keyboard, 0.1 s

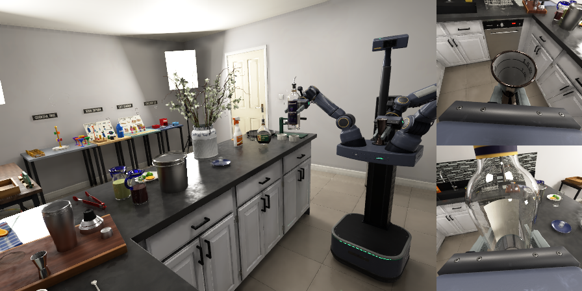R 453 196 1477, -71 37 -60, -65 0 76, 73. L 775 310 1126, -69 61 -39, -49 1 87, 23. Base. Camera 1466, -2 25 97, 100 8 0

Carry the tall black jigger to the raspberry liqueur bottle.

R> a10 r5 w21 e1 x10 L> x23
